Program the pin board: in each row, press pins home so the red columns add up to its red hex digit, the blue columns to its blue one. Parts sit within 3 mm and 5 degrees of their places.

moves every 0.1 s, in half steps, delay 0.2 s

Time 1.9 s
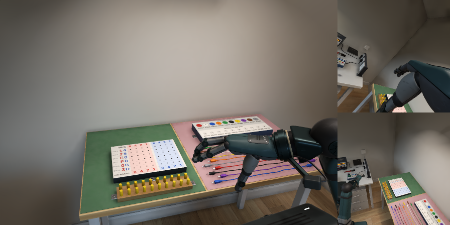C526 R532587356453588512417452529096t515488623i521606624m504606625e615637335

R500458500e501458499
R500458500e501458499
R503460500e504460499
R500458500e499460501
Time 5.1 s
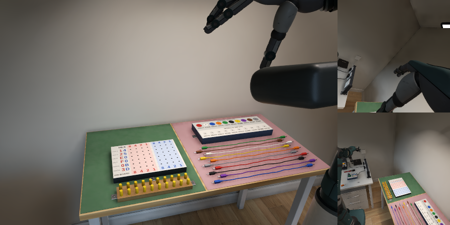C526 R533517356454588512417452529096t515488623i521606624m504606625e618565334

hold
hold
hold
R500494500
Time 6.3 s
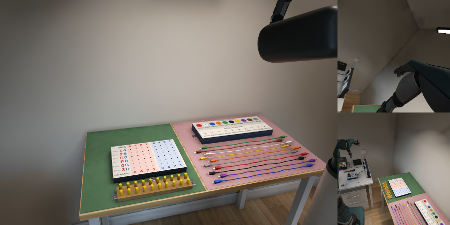C526 R532502356454588512417452529096t515488623i521606624m504606625e615554335

R500482500e522472494
hold
hold
hold
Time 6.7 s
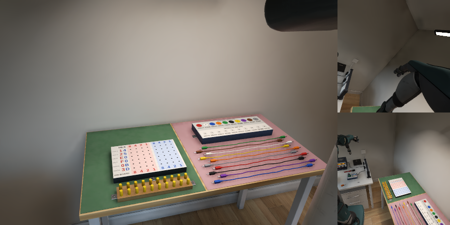C526 R533497356453588512417452529096t515488623i521606624m504606625e618545334

hold
hold
R500498500m500498500
Ri498500500m500481499
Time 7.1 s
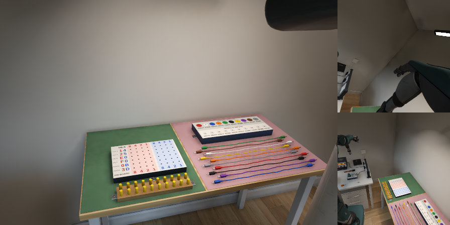C526 R533497356453588512417452529096t515488623i521606624m504606625e617546334

Ri496500500m500456485
Ri495500500m501445462
Rm502458456
Ri498500500m502481468
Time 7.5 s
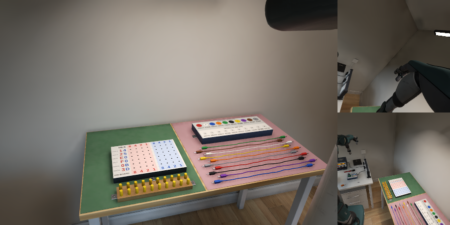C526 R532496356453588512417452529081t515488623i518606624m504562610e617546334

Rm501495486
Rm501499493
Rt500501500i499499500m500500495
R496502504t500511501i499489501m500500497
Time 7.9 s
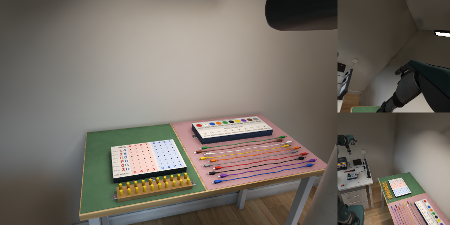C526 R532496356453588512417452529071t515488623i516605624m506544578e617546334

R491506511499502499500t500514501
R483512520500506497500t500515501i500486501
R476520530500508497500t500513500i500487500
R471528542499512496500t500513500i500487500
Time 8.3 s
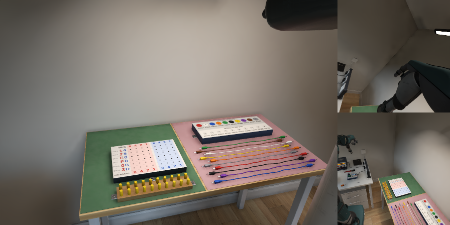C526 R530498359455588512417453531052t515501624i515593625m506544575e616545334

R463536555497514494500t500513500i500488500
R459544565497516494500t500512500i500488500
R460552574499516493500t500510500i500488500
R464556579499518493500t500509500i500488500
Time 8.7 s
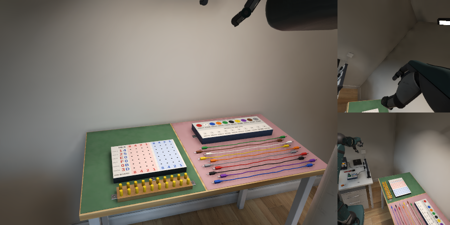C526 R523506370460590515419457540029t515516624i515577625m506544575e614545334

R468560581497518494500t500509500i500495500
R472564579496516493500t500503500i500495500
R476566578498516491500t500503500
R482570578498514491500t500503499i501495499
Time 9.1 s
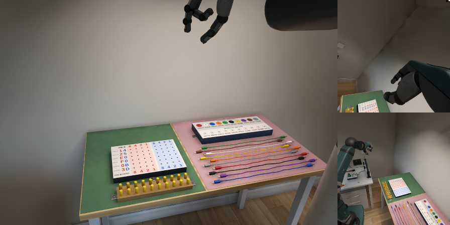C526 R515519387467593517423463551014t515526625i515567625m506543574e611545333

R485572576497514494500t501514496i502486496m500500497
R491574573497514494500t500505499i500495499m500500499
R494576570496512493500t501510497i501490497m500500497
R495580569496512493500t499494502i499508502m500500502
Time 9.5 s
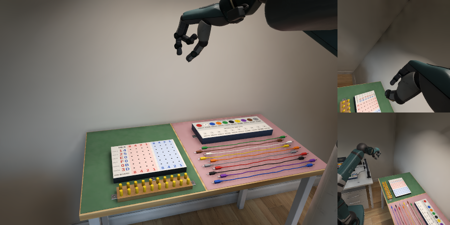C526 R512533401473594518426467559002t516533623i516558623m506544573e608544334

R500584565496512493500i499508502
R503586560496510493500
R504588555496510493500
R506590551495510494500
